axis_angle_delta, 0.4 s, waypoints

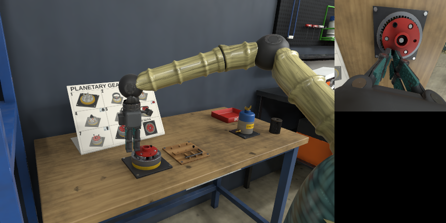R 768 20 80, -1 0 -100, -96 29 1, 9. Base. Camera 66 376 473, 77 -56 -31, -58 -81 3

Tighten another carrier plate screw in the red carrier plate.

position: 1.3 -1.2 0.1; rotation: -0.01 -0.01 -1.00 53.9; gripper: 0.0
base: 0.0 0.0 0.0
